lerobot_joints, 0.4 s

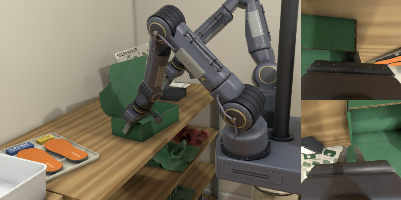R joints -15 19 1 119 -74 32 80, 498 -172 151, 57 -9 -82, 15 99 0, 26. L joints -10 42 2 112 -109 21 102, 541 97 37, 56 -9 -82, 15 99 0, 9. Torso joints 514. Base. Camera -160 1219 578, 44 -84 -30, -89 -45 -4
{"right_j1.pos": -14.7, "right_j2.pos": 19.5, "right_j3.pos": 0.7, "right_j4.pos": 118.9, "right_j5.pos": -73.7, "right_j6.pos": 32.0, "right_j7.pos": 79.9, "right_grip.pos": 23, "left_j1.pos": -10.4, "left_j2.pos": 42.4, "left_j3.pos": 2.4, "left_j4.pos": 112.0, "left_j5.pos": -109.2, "left_j6.pos": 20.7, "left_j7.pos": 101.5, "left_grip.pos": 8, "t1.pos": 513.8, "forward.pos": 0.0, "left.pos": 0.0, "turn_left.pos": 0.0}

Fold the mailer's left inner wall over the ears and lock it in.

{"right_j1.pos": -14.7, "right_j2.pos": 19.6, "right_j3.pos": 0.7, "right_j4.pos": 118.7, "right_j5.pos": -73.6, "right_j6.pos": 32.0, "right_j7.pos": 79.7, "right_grip.pos": 23, "left_j1.pos": -8.5, "left_j2.pos": 44.9, "left_j3.pos": 3.8, "left_j4.pos": 111.3, "left_j5.pos": -113.9, "left_j6.pos": 21.7, "left_j7.pos": 105.2, "left_grip.pos": 8, "t1.pos": 513.6, "forward.pos": -0.1, "left.pos": -0.1, "turn_left.pos": 0.0}
